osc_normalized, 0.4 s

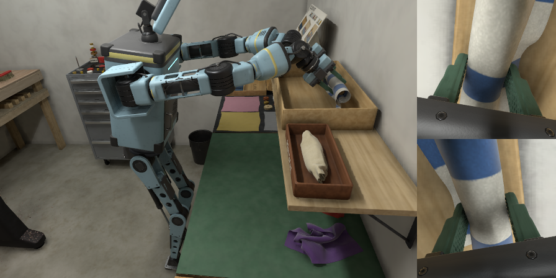R 776 -111 412, 77 -2 -63, 63 -2 78, 44. L 775 46 417, 78 -2 -63, -63 4 -78, 44. Base. Camera 457 -1188 833, -15 84 -52, 99 13 -8

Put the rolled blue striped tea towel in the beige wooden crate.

[0.006, 0.002, -0.002, 0.000, 0.000, 0.000, 0.39, 0.002, -0.002, -0.004, -0.008, -0.004, 0.002, 0.38, 0.000, 0.000, 0.000]
